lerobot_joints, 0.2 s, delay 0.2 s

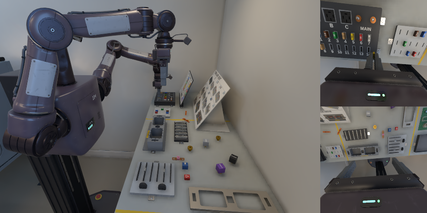R joints 166 -13 -139 70 -21 91 -159, 437 79 355, 0 0 -100, 0 -100 0, 110. L joints 0 125 -21 93 -67 35 94, 360 579 78, 0 -1 -100, 1 -100 1, 4. Torso joints 623. Base. Camera 481 -571 536, -9 90 -43, 100 9 -2
{"right_j1.pos": 166.0, "right_j2.pos": -13.0, "right_j3.pos": -138.8, "right_j4.pos": 70.3, "right_j5.pos": -21.5, "right_j6.pos": 90.7, "right_j7.pos": -158.7, "right_grip.pos": 100, "left_j1.pos": 0.2, "left_j2.pos": 125.5, "left_j3.pos": -21.1, "left_j4.pos": 93.3, "left_j5.pos": -67.0, "left_j6.pos": 34.5, "left_j7.pos": 94.0, "left_grip.pos": 4, "t1.pos": 623.4, "forward.pos": 0.0, "left.pos": 0.0, "turn_left.pos": 0.0}

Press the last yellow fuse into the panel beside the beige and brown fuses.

{"right_j1.pos": 166.0, "right_j2.pos": -13.0, "right_j3.pos": -138.9, "right_j4.pos": 70.2, "right_j5.pos": -21.4, "right_j6.pos": 90.8, "right_j7.pos": -158.7, "right_grip.pos": 100, "left_j1.pos": -16.7, "left_j2.pos": 125.9, "left_j3.pos": -21.1, "left_j4.pos": 70.3, "left_j5.pos": -62.2, "left_j6.pos": 45.5, "left_j7.pos": 81.0, "left_grip.pos": 0, "t1.pos": 622.8, "forward.pos": -0.1, "left.pos": -0.1, "turn_left.pos": 0.0}
